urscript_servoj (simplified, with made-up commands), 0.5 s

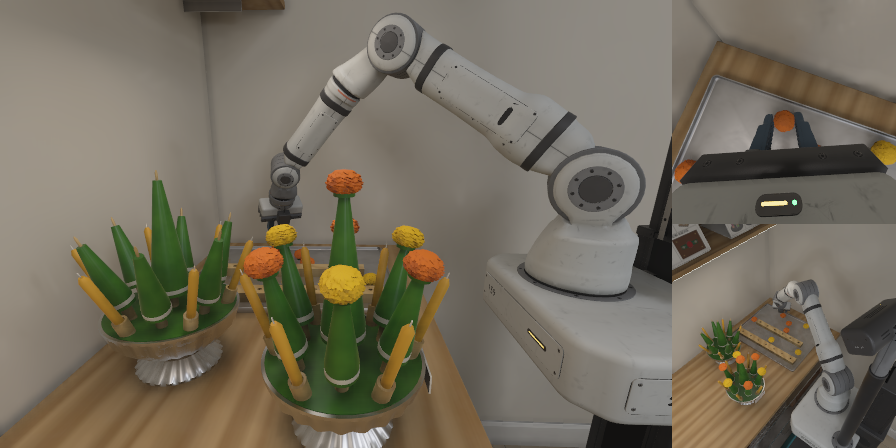R joints 28 50 87 -47 24 76, 646 -395 871, 22 -47 -86, -90 -43 0, 30. Torso joints 506. Base. Camera 441 547 1156, 3 -96 -26, -100 -4 0
servoj([0.4972, 0.8659, 1.5219, -0.8222, 0.4275, 1.3260])
rq_move(186)
set_torso([0.506])
set_base([0.000, 0.000, 0.0000])

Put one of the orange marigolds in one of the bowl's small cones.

servoj([0.4979, 0.8821, 1.5188, -0.8431, 0.4146, 1.3552])
